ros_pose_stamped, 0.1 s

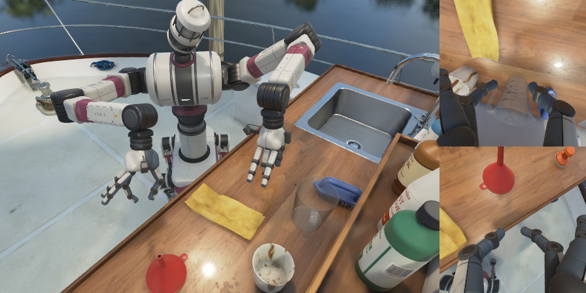R 711 -111 145, 48 -7 -87, 29 -93 24, 27, tips 0 -23 145, 23 102 129, 0 22 146, -23 103 129. L 642 286 161, 26 7 -96, -75 64 -16, 53, tips 0 37 145, 23 -103 129, 0 -35 146, -23 -102 130. Camera 1166 85 762, -72 5 -69, 7 100 0
right_pose: {position: {x: 0.7109, y: -0.1109, z: 0.1446}, orientation: {x: 0.952, y: 0.173, z: 0.239, w: 0.082}}
right_gripper: {position: 0.0270}
right_thumb: {thumb_x: 0.0000, thumb_y: -0.0229, thumb_z: 0.1447}
right_index: {index_x: 0.0230, index_y: 0.1022, index_z: 0.1291}
right_middle: {middle_x: 0.0000, middle_y: 0.0217, middle_z: 0.1464}
right_ring: {ring_x: -0.0230, ring_y: 0.1026, ring_z: 0.1291}
left_pose: {position: {x: 0.6416, y: 0.2863, z: 0.1607}, orientation: {x: -0.422, y: 0.896, z: -0.024, w: 0.135}}
left_gripper: {position: 0.0535}
left_thumb: {thumb_x: 0.0000, thumb_y: 0.0367, thumb_z: 0.1452}
left_index: {index_x: 0.0230, index_y: -0.1026, index_z: 0.1290}
left_middle: {middle_x: 0.0000, middle_y: -0.0345, middle_z: 0.1464}
left_ring: {ring_x: -0.0230, ring_y: -0.1022, ring_z: 0.1296}

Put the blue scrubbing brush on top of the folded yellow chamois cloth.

right_pose: {position: {x: 0.7145, y: -0.1133, z: 0.1452}, orientation: {x: 0.951, y: 0.174, z: 0.242, w: 0.082}}
right_gripper: {position: 0.0273}
right_thumb: {thumb_x: 0.0000, thumb_y: -0.0228, thumb_z: 0.1447}
right_index: {index_x: 0.0230, index_y: 0.1023, index_z: 0.1290}
right_middle: {middle_x: 0.0000, middle_y: 0.0216, middle_z: 0.1460}
right_ring: {ring_x: -0.0230, ring_y: 0.1025, ring_z: 0.1292}
left_pose: {position: {x: 0.6393, y: 0.2885, z: 0.1615}, orientation: {x: -0.423, y: 0.896, z: -0.024, w: 0.131}}
left_gripper: {position: 0.0554}
left_thumb: {thumb_x: 0.0000, thumb_y: 0.0379, thumb_z: 0.1452}
left_index: {index_x: 0.0230, index_y: -0.1032, index_z: 0.1288}
left_middle: {middle_x: 0.0000, middle_y: -0.0360, middle_z: 0.1464}
left_ring: {ring_x: -0.0230, ring_y: -0.1022, ring_z: 0.1299}
